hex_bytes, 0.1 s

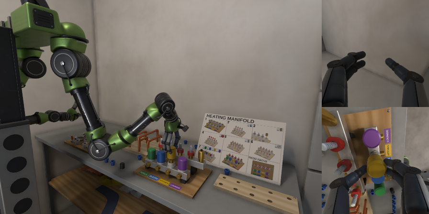R 54 329 758, -3 100 -4, -61 -5 -79, 33, tips 0 -24 144, 12 26 146, -12 26 146. L -562 196 1235, 50 -47 73, 26 88 38, 44, tips 0 31 145, 12 -30 147, -12 -30 147. Base. Camera 481, 0 17 99, 100 0 0

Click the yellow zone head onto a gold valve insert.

7FD804804800800800DAE8007F8816800800800800800800800800800800800800A5B800800800800800800800800800800800800
